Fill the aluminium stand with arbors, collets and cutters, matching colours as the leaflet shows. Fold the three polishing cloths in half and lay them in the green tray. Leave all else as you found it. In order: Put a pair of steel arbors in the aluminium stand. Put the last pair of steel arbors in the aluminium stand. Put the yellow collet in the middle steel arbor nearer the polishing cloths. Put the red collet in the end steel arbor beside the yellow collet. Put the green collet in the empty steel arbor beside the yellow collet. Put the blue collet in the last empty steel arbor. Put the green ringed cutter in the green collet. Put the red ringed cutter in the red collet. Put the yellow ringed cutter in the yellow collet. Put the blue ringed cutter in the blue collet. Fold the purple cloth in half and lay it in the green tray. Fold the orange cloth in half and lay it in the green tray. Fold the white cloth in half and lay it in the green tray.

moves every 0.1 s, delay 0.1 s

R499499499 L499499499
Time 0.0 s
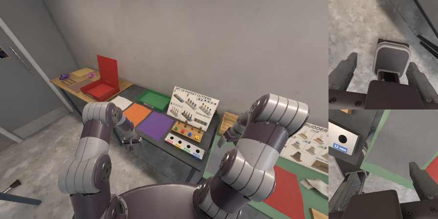C543 R597657335500600499600501509094e568549298 L446683347500600500599500511094e447566314 E494544

E492499
E470496
E438492
E405488
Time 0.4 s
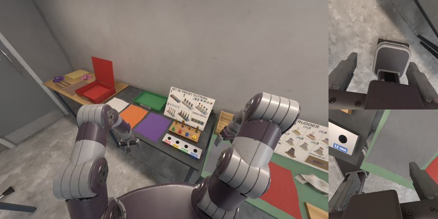C543 R590658341500600499599501516094e563549302 L439683344500600500599500517094e442566310 E490543

E377485
E358483
E350482
E355482
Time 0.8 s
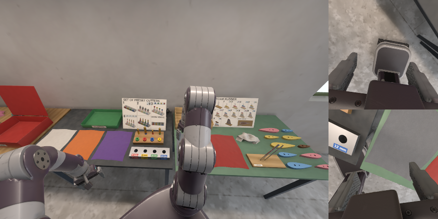C539 R523659371500600499578501563094e519550324 L390684298500600500577500564094e409567270 E461539

E371484
E398487
E432492
hold
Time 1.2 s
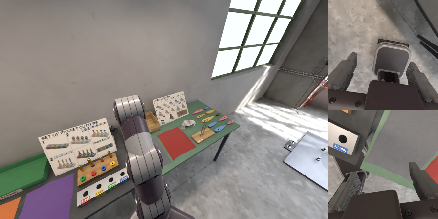C535 R447660363500600499535501594094e468552321 L370686233500600500534500594094e401568218 E430536

hold
hold
hold
hold
hold
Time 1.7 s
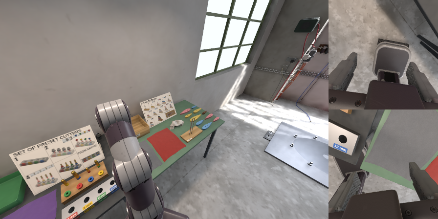C535 R436660358500600499527501596094e461552318 L371686222500600500526500597094e402569210 E425535

hold
E506500
E520499
E541498
E565498
E589497
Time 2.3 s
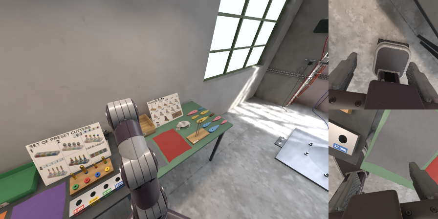C535 R450660363500600499537501593094e470552321 L370686235500600500535500594094e401569220 E431535

R501499499 E612496
E633495
E650495
E664495
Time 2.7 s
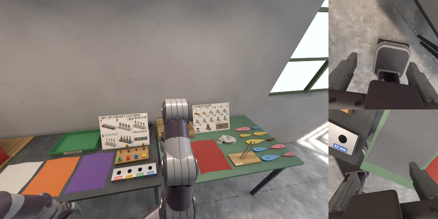C534 R518661371500600499576501565094e516552324 L388686294500600500575500566094e408569267 E459534

E674494
E681494
E683494
E680494
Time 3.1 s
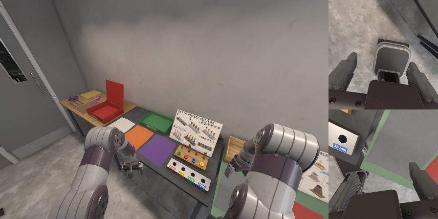C532 R609661319499600499600501496094e576553286 L462687351500600500600500498094e458570318 E501532

E673494
E662495
E648495
E630496
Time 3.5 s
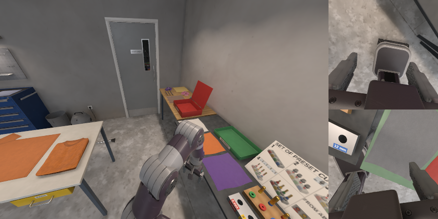C531 R642662220499600500571501430094e595553218 L554688344500600500572500431094e529570322 E544531

E608496
E584497
E559498
hold
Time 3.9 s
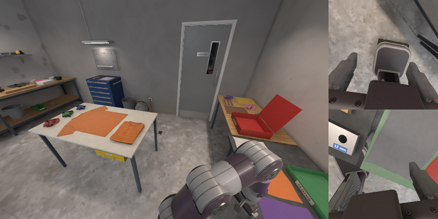C530 R623662157499600500533501405094e580554177 L600688307500600500534500406094e567570298 E570530

hold
hold
hold
hold
hold
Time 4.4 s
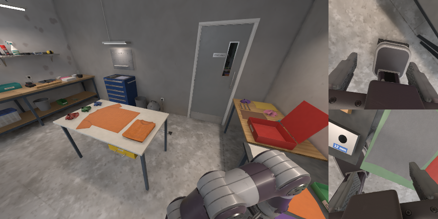C530 R617662148499600500525501403094e576554170 L606688298500600500526500403094e573571292 E575530

hold
E498501
E483504
E457510
E424518
E392526
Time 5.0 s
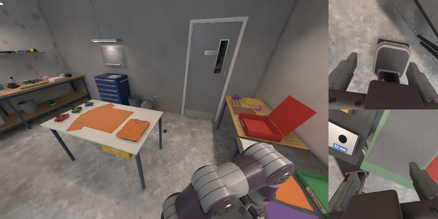C531 R624662160499600500534501406094e581553178 L599687309500600500535500407094e566570300 E569531

E367532
E351536
E346537
E352536
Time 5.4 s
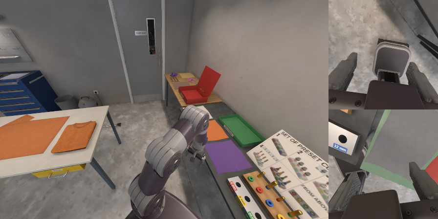C539 R642659239499600500579501439094e595550231 L540685351500600500580500440094e517567326 E537539

E368532
E394525
E427517
hold
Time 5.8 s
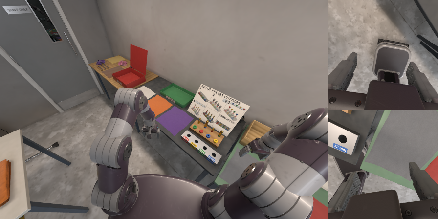C547 R615656314499600499599501489094e580548283 L470682356500600500600500491094e464565323 E505547

hold
hold
hold
hold
